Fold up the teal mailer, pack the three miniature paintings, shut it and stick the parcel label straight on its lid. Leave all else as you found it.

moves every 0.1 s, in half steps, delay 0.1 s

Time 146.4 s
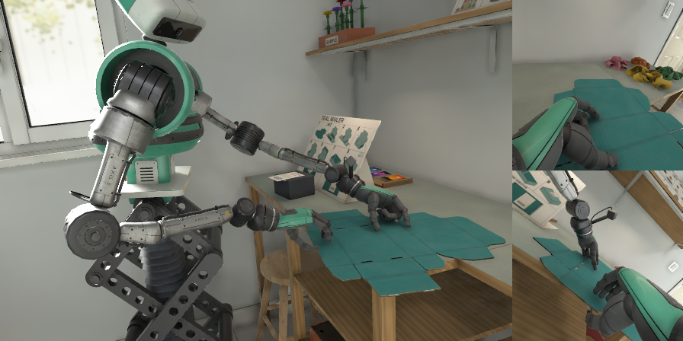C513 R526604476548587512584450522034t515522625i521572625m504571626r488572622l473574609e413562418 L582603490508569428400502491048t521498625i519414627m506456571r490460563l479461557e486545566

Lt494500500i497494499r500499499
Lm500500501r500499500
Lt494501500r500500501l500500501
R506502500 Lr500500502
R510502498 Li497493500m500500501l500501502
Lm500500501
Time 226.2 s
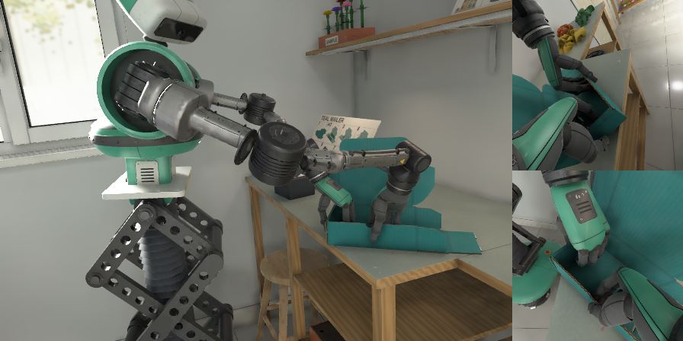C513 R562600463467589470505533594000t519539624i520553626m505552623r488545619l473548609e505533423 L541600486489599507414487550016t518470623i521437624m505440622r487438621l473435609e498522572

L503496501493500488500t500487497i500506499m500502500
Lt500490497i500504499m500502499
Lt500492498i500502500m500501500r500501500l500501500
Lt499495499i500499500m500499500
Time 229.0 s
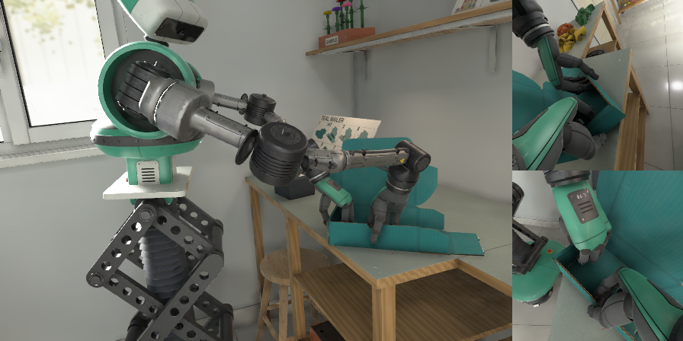C513 R561600463466588468504536593006t517535625i520557627m505554624r488548620l473550609e506533423 L541600486488599507414486550003t516462622i521442624m505444622r487443621l472441609e498522572

hold
R500498504i499502499m500502500
Rt501501499
Rt500498499i500505500m500503500r500507501l499506500
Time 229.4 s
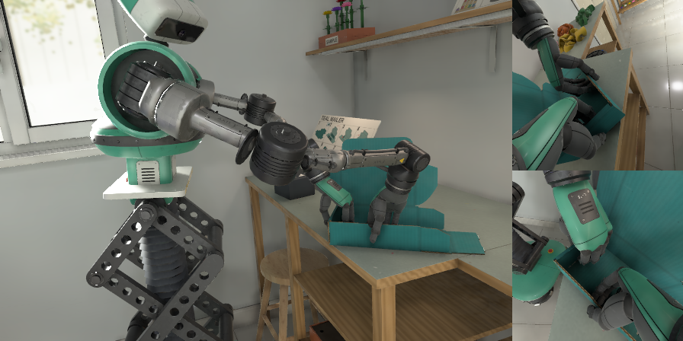C513 R561600463466588467504536593009t518534624i520559625m505557624r488550620l473553609e506533424 L542600486488599507414486550003t516461622i521442624m504444623r487443621l472441609e498522572

Rt498496500i501504500m499504501r500510501l499509500 Lt503471485i499516494m500508496
R500498500t497496501m499504501r500510501
Rt497497501m499503501r500506501l500507500 Lt503469484i500519493m501510495r500502500l500502500
Rt497498500
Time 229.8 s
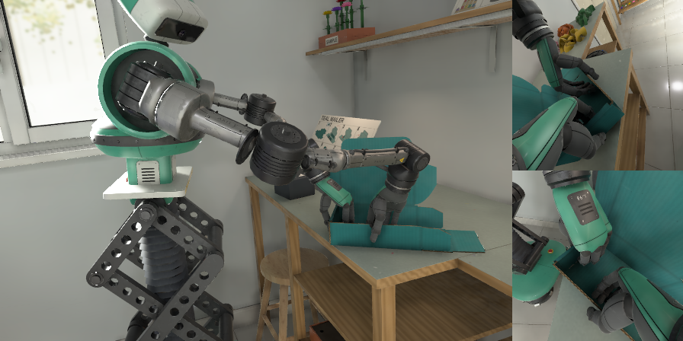C513 R561600464466588467504536593016t517530624i520563625m505560625r488560621l473560609e506533424 L541600486488599507414486550003t516461622i519441624m503444622r487443621l472441609e498522572

Rt498499500
Rr500501500
hold
Rt499501500
hold
Rt500502500
R501490497504502498500t500499500i501502500m500503500r500502500l500503500
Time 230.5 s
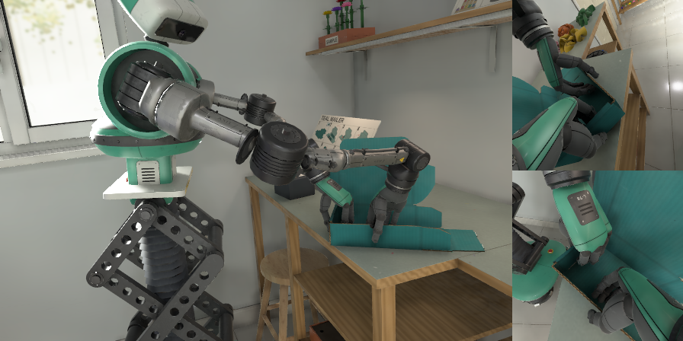C513 R561599464466588467504536593019t514529624i520563625m504562625r488563621l473565609e506533424 L542600486488599507414486550003t518461623i523442625m505445622r488445621l472443609e498522572

R504464494514506496500t501499500 Lt501469484m500510495l500501500
R507440491522510495500t501496500i500504500m500504500r500504500l500504500e489488453
R509428490526512496500t501498500m500503500
R508428488526512496500t501497500i500504500m500504500r500505500l500504500
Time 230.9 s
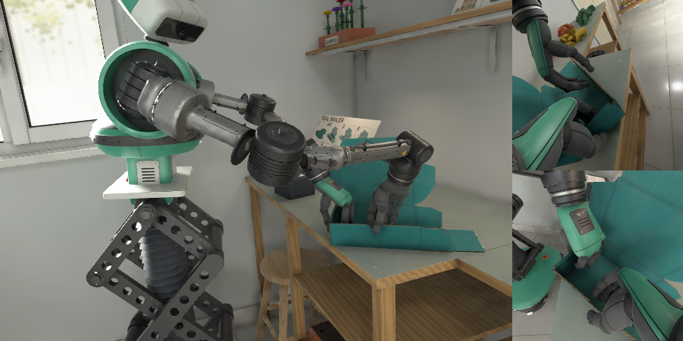C513 R562592463467592478509526596024t515526624i521566625m504566625r488566621l473568609e504532418 L541600486488599507414486550003t518462623i523442625m504445622r488445621l472443609e498522572

R508430488527514497500r500503500
R505440487527516497500t500497500i500504500m500504500r500504500l500504500 L499500509500506500500
R495462487525526503500t500496500i500504500m500504500r500504500l499504500 L497498529500520500500
R483484485523534508500m500504500 L496498547500534500500t500468484i497518492m500511494
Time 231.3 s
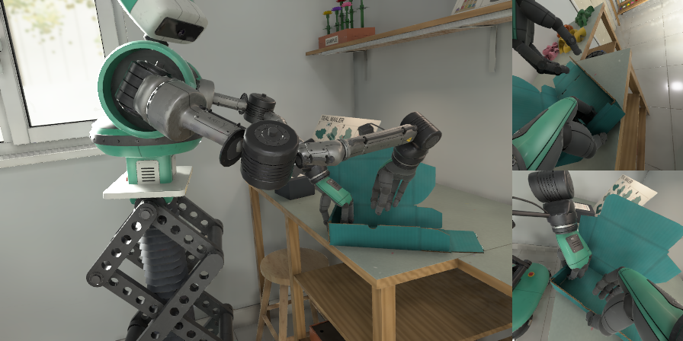C513 R564578461468595502522506597033t515523624i521571625m504571625r488572621l473574609e499531407 L541600488489599507417486554003t518462623i523442625m504445622r488445621l472444609e498521574

R479494485522538511500t500495500i500505500m500505500r500505500l500505500 L497498555501540502500e489472548
R478496483522538511500i500503500r500503500 L499500555501540502500e492472542
R478498483524538510500t500493500i500506500m500506500r500506500l500505500 L503500555501540502500
R476498484524536510500t500497500i500503500m500503500r500503500 L504500552501540502500
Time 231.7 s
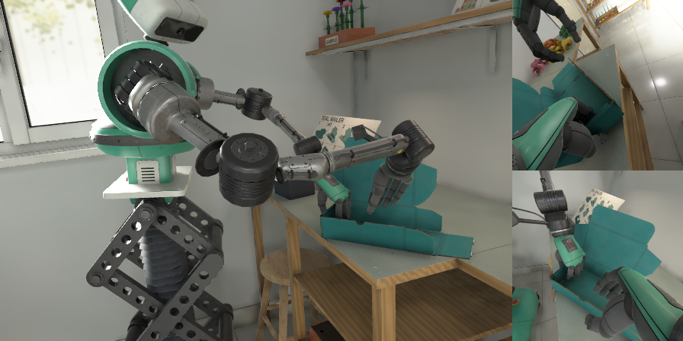C513 R559577459465590525547494588044t515518624i521576625m504577625r488577621l473579609e489535397 L541600499491599510435486575003t516461623i520442624m502445622r487445621l472444609e495517583

R477496486524536510500t500493500i500507500m500506500r500507500l500506500e441502451 L506498552501540502500
R477496486522538511500t500497500i500503500m500503500r500503500l500503500 L507498549500540500500
R476498484522538511500t500493500i500507500m500507500r500507500l501504501 L509500548500540500500
R474498485524538510500t500497500i500502500m500503500r500502500l500502500 L510500546500540500500
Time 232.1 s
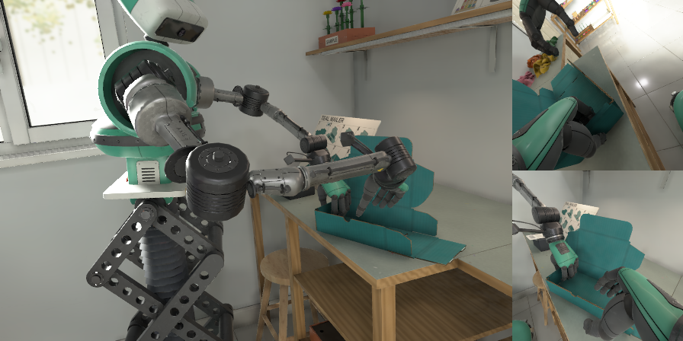C513 R555576457469583547569486571056t515512624i521582625m504582625r488583621l473584609e477535387 L543600509494599513457486589003t516461623i520442624m502446622r487445621l472444609e493515589

R474498485524538510500t500493500i500507500m500507500r500507500l500506499 L511500543501540502500
R475496487524538510500t500497500i500503500m500502500r500503500l499504500 L513500542501540502500t501469484m503511493
R475498487524536510500t500493500i500507500m500507500r500507500l500505499 L515500541500540500500
R475498487524536510500t500497500i500503500m500503500r500503500l501500500 L516498539500540500500e500506496
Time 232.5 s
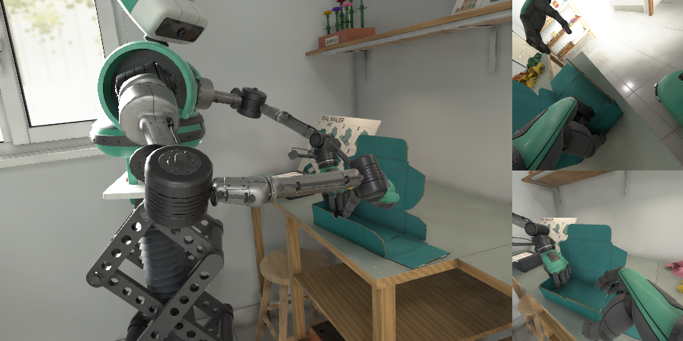C513 R551575455478574564584481550066t515506624i521587626m504587625r487588622l472590609e467534381 L545600517497599513480486597003t517461623i520442624m505445622r487445621l472444609e491516590

R475498487522536511500t500492500i500507500m500508500r500507500l500507498 L516500534502540499500
R475498487522538511500t500497500i500503500m500503500r500503500l500503499 L517498532502542499500
R474498489524538510500t500492500i500507500m500507500r500507500l499506498 L517500530500540500500
R474498489524536510500t500496500i500504500m500503500r500504500 L519498529500540500500
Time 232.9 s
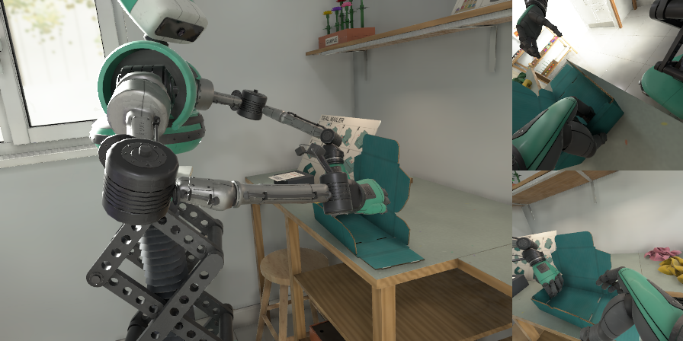C513 R546574452495560580596481520081t515499624i521595626m504595625r487595622l473595607e452529375 L549600525502599514510486599003t517462623i520442624m507444622r487445621l472444609e492519588

R474498489524536510500t500492500i500505500m500508500r500508500l499507497 L517500525500540500500
R474498489524536510500t500496500i500503500m500504500r500504500l500504498 L515502522502534499500
R474498489524538510500t501493499i500507499m500508500r500507500l500506497 L509508511502520499500
R476498490519532509500 L503510503
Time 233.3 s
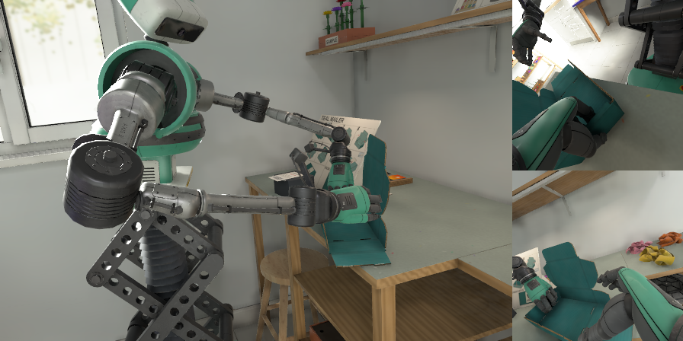C513 R542573450513547587599487492096t515491624i521602625m504603626r487603622l472602604e439530375 L552600529505599513531487594003t517462623i520442624m507445622r487445621l472444609e494520584

R487500495511518506500t500497499 L500508500
R497500499 Lt499469484i500517493m498513493
R503502501500500500500
hold
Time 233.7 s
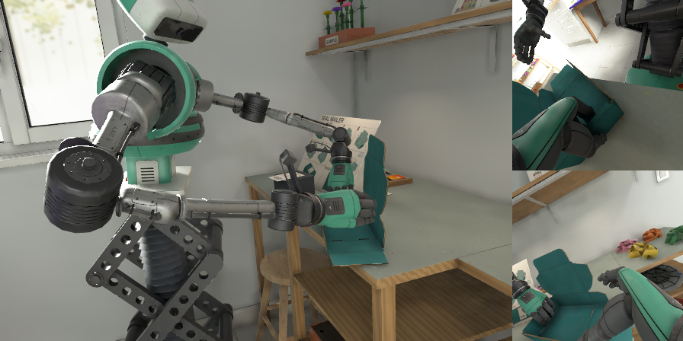C513 R540573450520544588598490483096t515488623i521605624m504606626r487607622l472604603e435530376 L552600529505599513532486594003t517462623i521442624m505446622r487445621l472444609e494521583

R500500500
hold
hold
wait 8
Lt498469484i499516493m501512492
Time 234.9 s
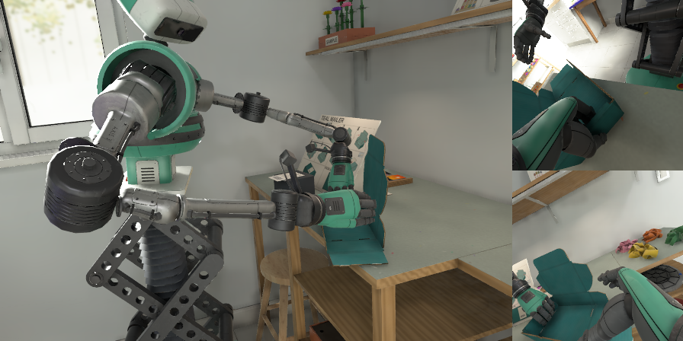C513 R540573450519544588598490483096t515488623i521605624m504606626r487607622l472604603e435530376 L552600529505599513532486594003t517462623i521442624m504446622r487445621l472444609e494521583

hold
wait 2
Li498515494m496514492
hold
hold
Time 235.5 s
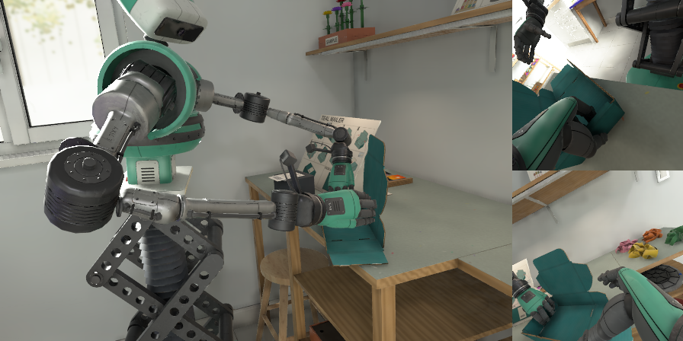C513 R540573450519544588598490483096t515488623i521605624m504606626r487607622l472604603e435530376 L553600528505599513532486594004t518463624i522443624m509445622r487445621l472444609e494521583

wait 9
Rt500499500i500502500
Rt500494497i500509496m500504497r500502499l500501499 Li498514494m496515491
Rt500485492i500517490m500512492r500509495l499505497
Rt502481487i500521485m500518488r500513492l499511492
Rt501483487m500518487r500520486l497519484
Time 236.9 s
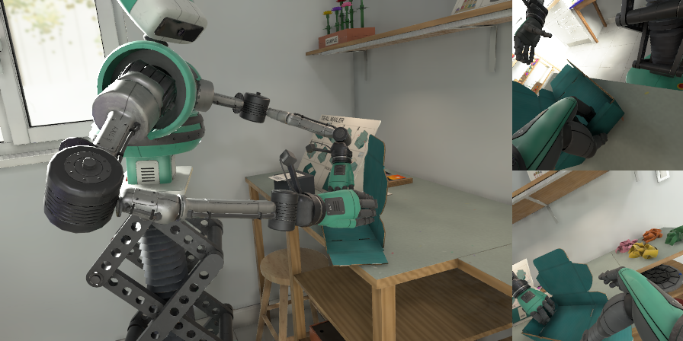C513 R540573450519544588598490483096t515480620i521612622m504611622r487610620l472604603e435530376 L552600528505599513532486594004t518463624i521443624m508445622r487445621l472444609e494521583

Rt499490491i500510490m500513490r500514489l499514487
Rt496496496i500504495r500509492
Rt499499498r500504496l499505494
hold
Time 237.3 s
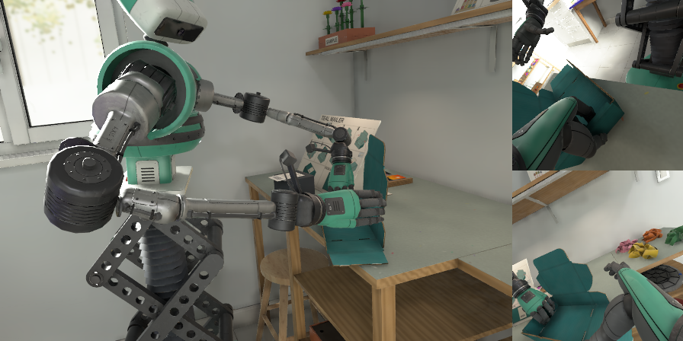C513 R540573450519544588598490483096t514464607i521630607m504630608r487629606l470622587e435530376 L552600528505599513532486594004t518463624i521443624m508445622r487445621l472444609e494521583

R510516502503498501500
R522544506509496501500
R534566510511494500500
R538574513513494499500
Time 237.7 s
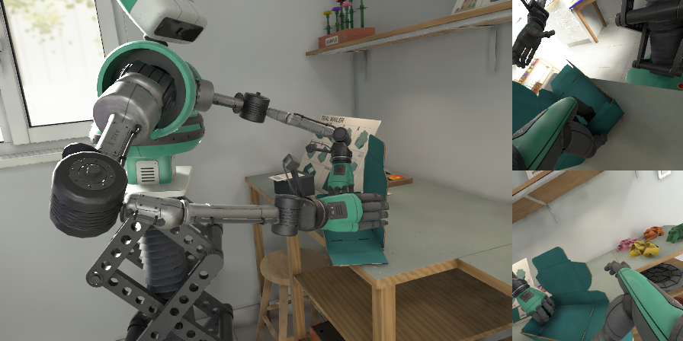C513 R542578450518540590598491485096t515464606i521630607m504631608r487631604l469625584e437540381 L552600528505599513532486594004t518463624i521443624m508445622r487445621l472444609e494521583

R537572515512494502500
R534568519512494502500
R526554526509496501500
R516538539504498500500
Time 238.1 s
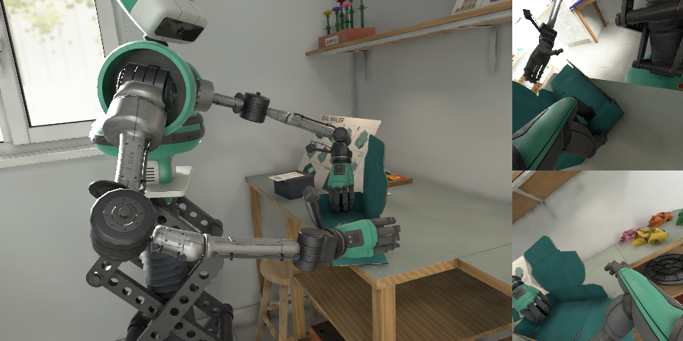C513 R549592454513533594599492489096t515464606i521630607m504631608r487631604l469625584e443554393 L552600528505599513532486594004t518463624i521443624m508445622r487445621l472444609e494521583

R507520538
R503508523
hold
hold
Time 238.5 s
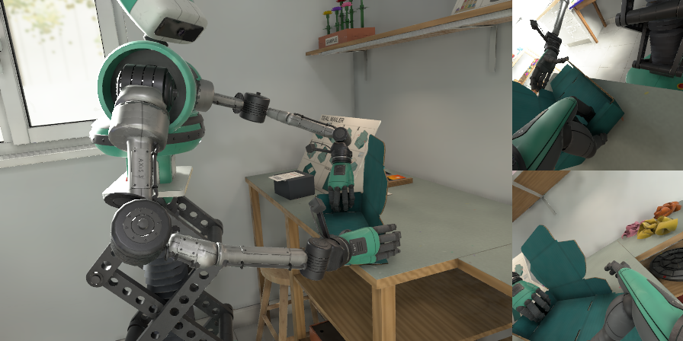C513 R550596460512532594599492490096t515464606i521630607m504631608r487631604l469625584e444557396 L552600529505599513532486594004t518462624i521443624m508445622r487445621l472444609e494521583

hold
R498502505
R496504512
R494506518
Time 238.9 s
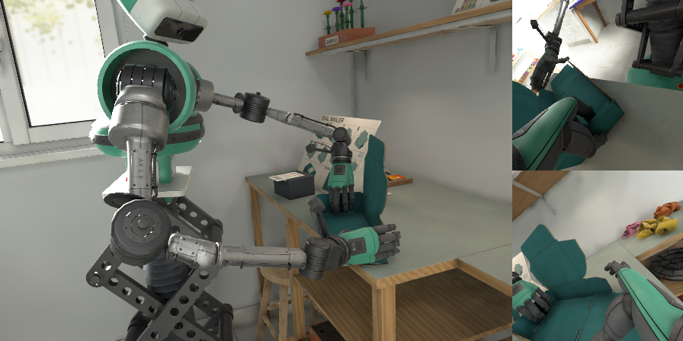C513 R550596461512532594599492490096t515464606i521630607m504631608r487631604l469625584e444557397 L552600528505599513532486594004t518463624i521443624m508445622r487445621l472444609e494521583

R498504520
R500504526
R503502533
R503502538t501500501
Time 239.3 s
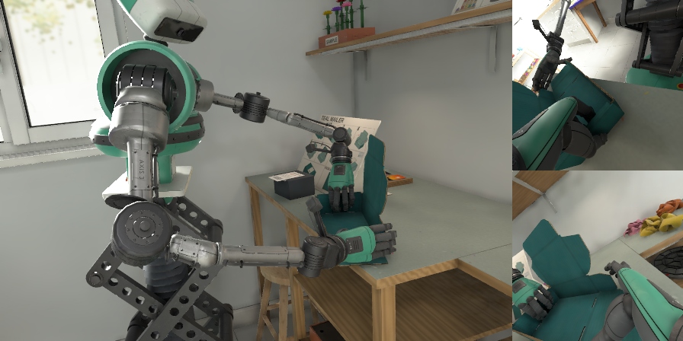C513 R549597466512532594599492490096t514463605i521630607m504631608r487631604l469625584e445558398 L552600529505599513532486594004t517463624i521443624m508445622r487445621l472444609e494521583

R503502540 Lt499468484m497514492
R503502540t501501501
R503504540
R505502537 Lm499513493
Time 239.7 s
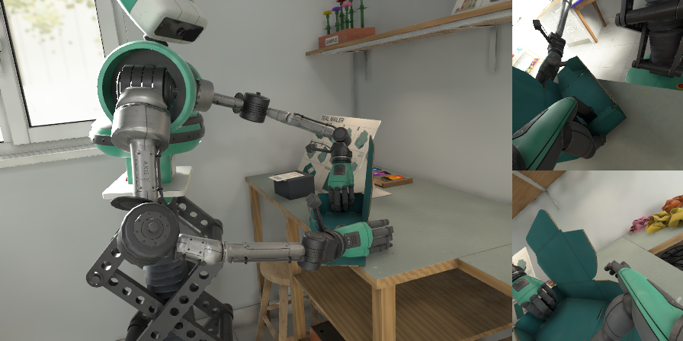C513 R550598474512532594599492490096t516463606i521630607m504631608r487631604l469625584e447560401 L552600529505599513532486594003t515463623i520444624m506445622r487445621l472444609e494521583

R506502536
R506500536e516504507
R503502533i500497503m500497503r500497503l501498502e515502505 Lt502468484i500513495m497515492
R501500523t500503503i500498502m500498501l501498503
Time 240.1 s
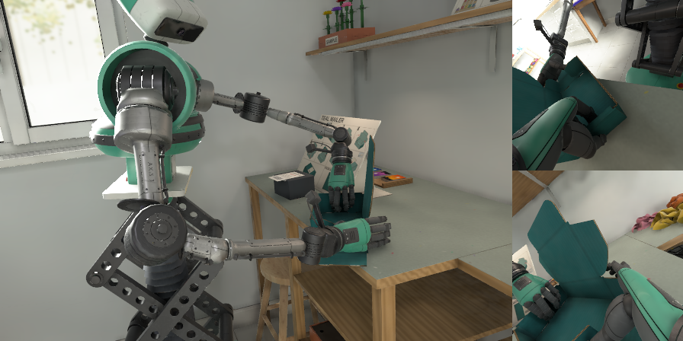C513 R551598479512532594599492490096t515463606i521629608m504630609r487630605l470624584e449561402 L553600529505599513532486594003t516463624i521444624m507445622r487445621l472444609e494521584

Rt500509507i499495503m500497501r500494505l501496505 Lt502467484i500512495m498513493
R499500507t501516510i499492504m500495501 Lm501509495
R498498505t501511507i500495502m500497501r500498501l501497503
R499498503t501503503i500501500m500500501r500499501
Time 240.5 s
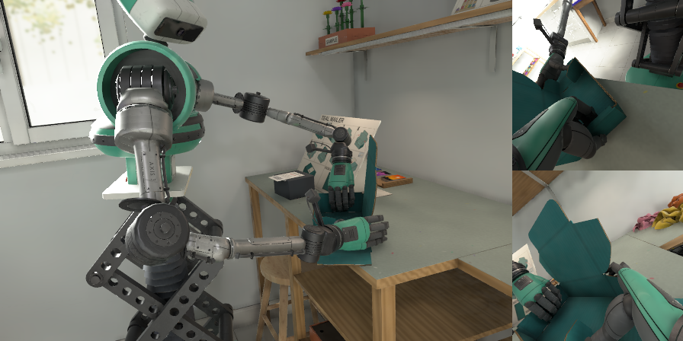C513 R551598480512532594599492490096t514474613i521621612m504625610r487625610l471620589e449560402 L553600529505599513532486594003t516464624i522444624m504447621r487445621l472444609e494521583

R500498500501502502500t501497499l500499501
Rt501498499i500502500m500500501l500499501 Li498511496
R499498498t501500500i500499501l500498502
Rr500499500
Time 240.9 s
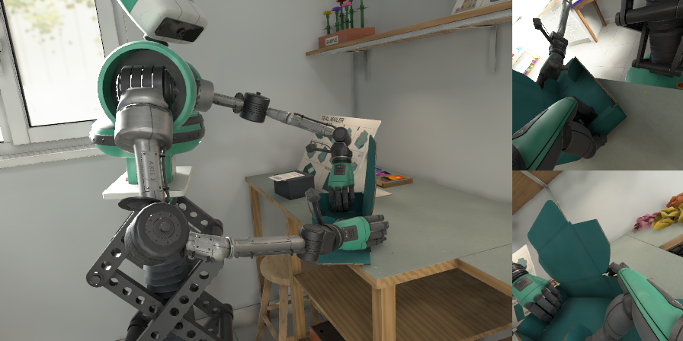C513 R551597480513532594599493489096t514472612i521624611m504626611r487624610l471618591e449560401 L553600529505599513532486594003t516463624i521444624m504446621r487445621l472444609e494521584

Rt501501501m500499501 Li499512495
hold
Rr500501500
Rt501501501
Ri500499500
Ri500499501m500499501r500499500
Rt501502501r500499501l501499501
R496502502497500499500i500499501r500499500l500503498 L498508496
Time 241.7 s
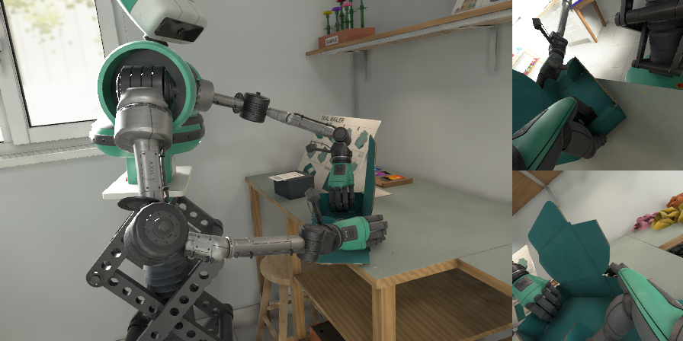C513 R550597480513532594599493489096t514472613i521623612m504624613r487624610l471617592e449560401 L553600529505599513532486594003t516463624i520444624m504446621r487445621l472444609e494521583

R491504499491498499500t501502502 L498512496
R484506498487498499500t501501501r500501499 L498514496
R484506498484498498500t500496497i500503498m500503498r500504497l499503496 L498518496
R484510502485500500500t500492494i500507495m500505496r500506496l499504495
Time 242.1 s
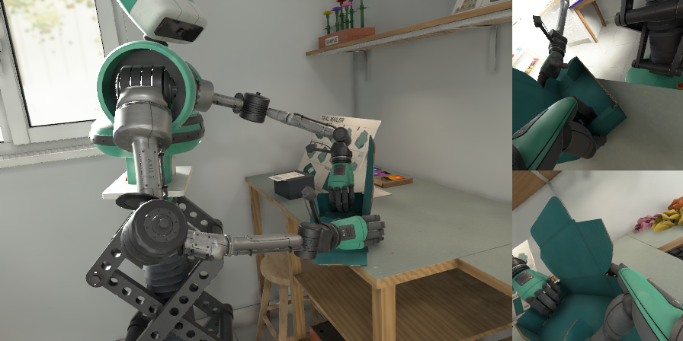C513 R548598479512539591599491491096t515472614i521623613m504625613r487625609l471619590e450557397 L552600529505599513532486594003t516463624i520444624m504446621r487445621l472444609e494521583

R487508505487502501500t500491492i500507494m500506495r500505496 Lt505464480i500516492m500505499
R489508509490504502500i500504496m500503497r500504496l498505494
R489506509492506501500t501496496r500503497l499504496
R490506506494506500500t501499499l499503496
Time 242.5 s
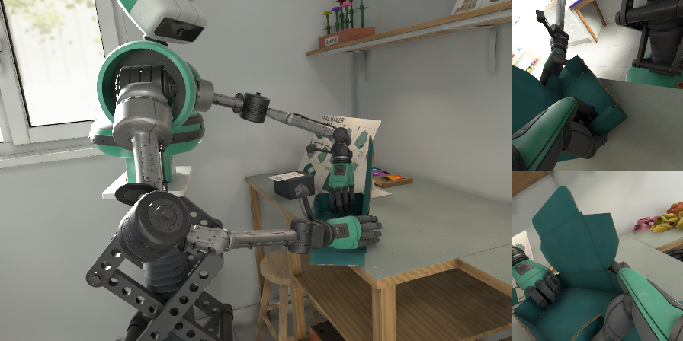C513 R545600480514546588599491490096t515463606i521629607m504630608r487631604l470623586e453552392 L553600529506599513532486594003t518462623i524444624m504445622r487445621l472444609e494521583

Rl499502497 L495518498501500502500i496516493
hold
Ri501500501r500499501
Rl500500501
R501500502t500501501i501500501
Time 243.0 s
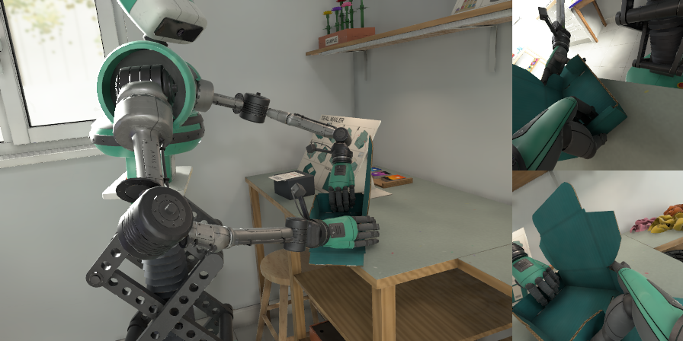C513 R544600480515547587599490488096t515463605i521629607m504630608r487631604l469625584e454551391 L553601529505599513532486594003t517462623i523444624m504445623r487445621l472444609e494521583

R500498506504506500500m501501500l500501500
R499496509507514501500i500499501r500498502l500499501
R498496512509520501500t501501502m500499501r500499501l500500501
R499494513508520499500t502503503i500498501m500497503r500498502l501498502
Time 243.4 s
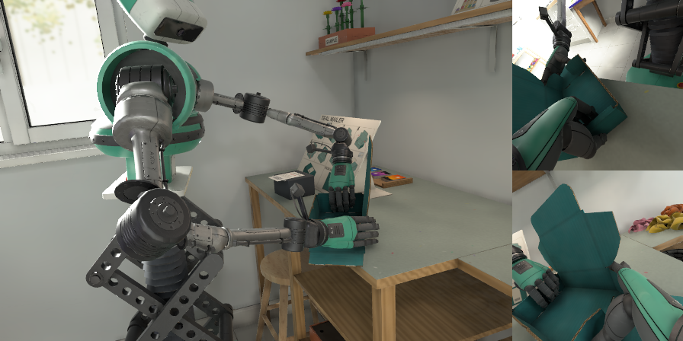C513 R544599480519545587598491483096t512463605i521629608m505631608r487630606l470623586e451552392 L553601529505599513532486594003t517462623i523444624m504445623r487445621l472444609e494521583

R501494513508514499500i500497502m500499501r500497502
R504496509t505509507i500494504m500497501r500494505l501496504
R504498505502508499500t505515511i500491505m500496501
R503498503t505516511i500492504m500496501
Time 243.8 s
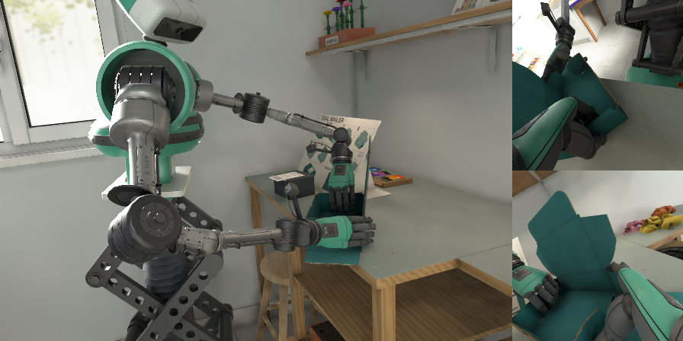C513 R543598481524542588597492478096t509464605i521625611m504628610r487625609l471620588e448554393 L553601529506599513532486594003t517463623i523445624m504445623r487445621l472444609e494521583

R503496503t505512509i500496502m500499501
R503496503t505507505i500502499m500502499
R504496500t505503503i500504498
R504496500i500502499
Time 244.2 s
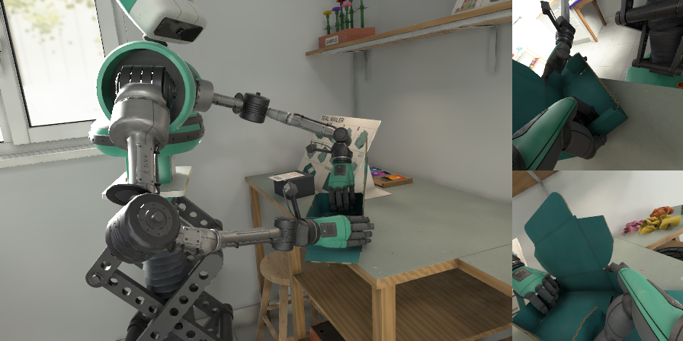C513 R542598480524542587597492477096t510466608i521622612m504626611r487623611l471619590e447553392 L553601529506599513532486594003t517463623i523445624m504445623r487445621l472444609e494521583

R504496500
Rt504504503
hold
hold
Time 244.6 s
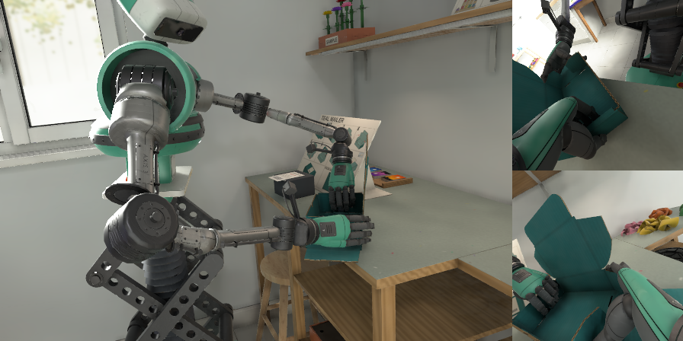C513 R542597480525542587597491476096t511465608i521624611m504627610r487623611l471619590e447553392 L553601529505599513532486594003t517463623i523445624m504445623r487445621l472444609e494521583

R497504493502510499500
R491508482506518498500l501499501
R485510480509528496500t503502501i500501499m500501499r500502499l500501500
R487508484511536495500t503498499i500504498m500502499r500505496l499503497
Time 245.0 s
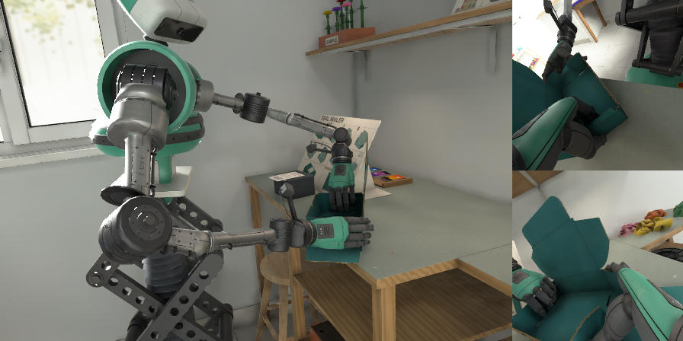C513 R541598478532540586595491469096t513468609i521624611m504627610r487623611l471619590e437558398 L553601529505599513532486594003t517463623i523444624m504445623r487445621l472444609e494521583

R492506497507538497500t502496497i500505497m500503499r500507494l498506494e426536578 L495516498
R499504507504534500500t501496497i500504497
R504500509503520501500l499503496
R504500505t502499499
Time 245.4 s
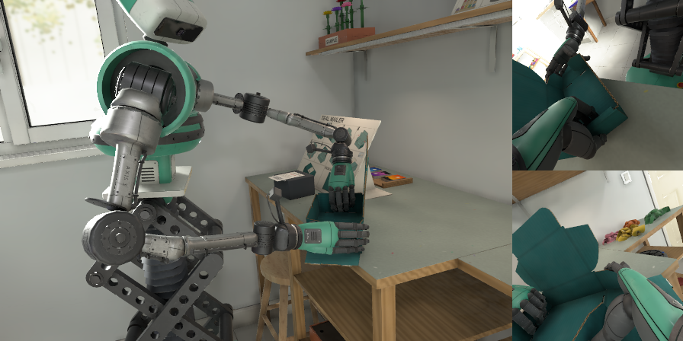C513 R540599477551536578585491449096t513463606i521630607m504630609r487630605l469624584e427562408 L553601529505599513532486594003t517463623i523444624m504445623r487445622l472444609e494521583

R505500507500504500500
Rt504500500
R505500507t505500500l500500501
Rt505500501
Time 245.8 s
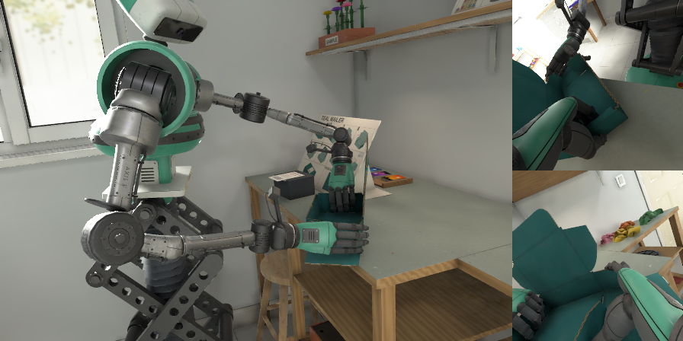C513 R539599477551536578585491448096t513463605i521630607m504630609r487631605l469625583e427562408 L553601529505599513532486594003t517463623i523444624m504445623r487445622l472444609e494521583

R505498507501500502500t505501502i500499501
R506494508503492503500i500498501 L494510496
R506490508505486507500t503502502i500498502m500499501r500499501 L494506496
R506490508506484508500i499498502 L494502496
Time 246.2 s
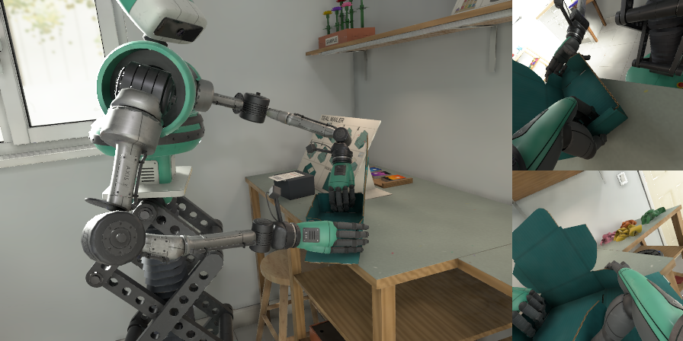C513 R539598478548536580587493451096t514463606i522630607m504630609r487631605l469625584e429561406 L553600529505599513532486594003t517463623i523444624m504445623r487445622l472444609e494521583

R503490507505486507500t501502502i499498501r500495504l501496505 L494500496t503470486i497512495m501505499
R503492507503486503500t501505503i500497501m500498500r500494505 L496500495t502475489i497510496m501503499
R501496508501486502500i500498501 Lt501487495i499505498m500502499
R506498508501488502500t502505504i501498502m500498501 L498500494t500500499i501501500m499501500
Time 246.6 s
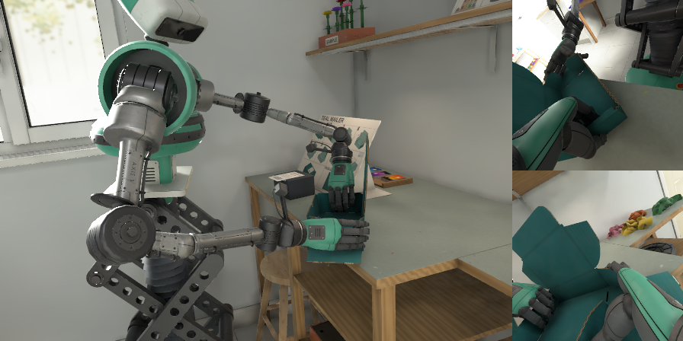C513 R540596479537535586592497461096t513465607i521628608m504628610r487625609l470622588e436557398 L552600529505599513532486594004t516463623i521443624m504444623r487445622l472444609e494521583

R506498508503488501500t503503503 Lt500501500i501500500m499500500r500499500l500499500
R506498508503488501500i500497502 L498500494i501499500m500498500r500498500l500498500e504492498
R503498507500490500500t502503502i500496503m500499501r500499501 L498500494t500498499i501497500m500497500r500497500l500497500
R501498502500494500500r500498501 Lt500497499m500497500r500497500
